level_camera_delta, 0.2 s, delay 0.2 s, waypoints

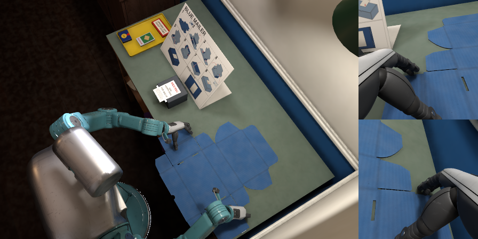R 243 1386 148, -9 99 10, 99 9 -8, 96, tips 15 -8 124, 21 102 125, 4 102 125. L 34 1383 476, 34 87 -36, -62 -8 -78, 95, tips 15 9 124, 21 -100 126, 4 -102 125. Base. Camera 1407, 1 92 39, 100 -1 0

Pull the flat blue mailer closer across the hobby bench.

R484504490500500503499t500500500i500500500m499496501 L486503490499500502498t500500500i500498500m498505502 B500500500
